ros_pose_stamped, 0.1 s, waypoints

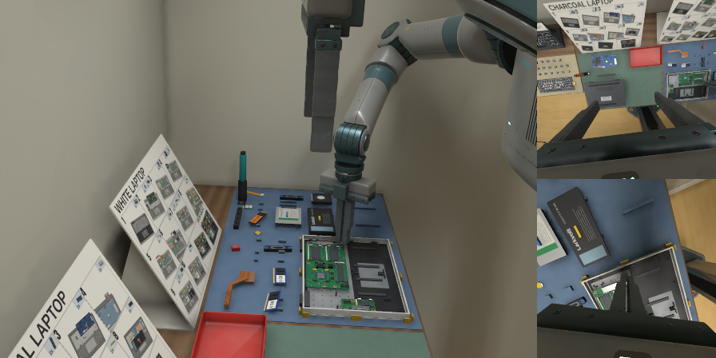R 350 -396 33, 0 0 -100, -84 54 0, 5. L 486 193 513, 0 0 -100, 0 -100 0, 128. Base. Camera 550 908 736, -1 -92 -39, -100 -1 3
right_pose: {position: {x: 0.3496, y: -0.3956, z: 0.0333}, orientation: {x: 0.479, y: -0.878, z: -0.001, w: 0.001}}
right_gripper: {position: 0.0046}
left_pose: {position: {x: 0.4859, y: 0.1926, z: 0.5130}, orientation: {x: 1.000, y: 0.001, z: -0.001, w: 0.000}}
left_gripper: {position: 0.1280}
base: {forward: 0.0000, left: 0.0000, turn_left: 0.000}

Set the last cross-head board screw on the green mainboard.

right_pose: {position: {x: 0.3499, y: -0.3957, z: 0.0267}, orientation: {x: 0.481, y: -0.877, z: 0.001, w: -0.002}}
right_gripper: {position: 0.0000}
left_pose: {position: {x: 0.4858, y: 0.1925, z: 0.5130}, orientation: {x: 1.000, y: 0.001, z: -0.001, w: 0.000}}
base: {forward: 0.0000, left: -0.0002, turn_left: 0.000}
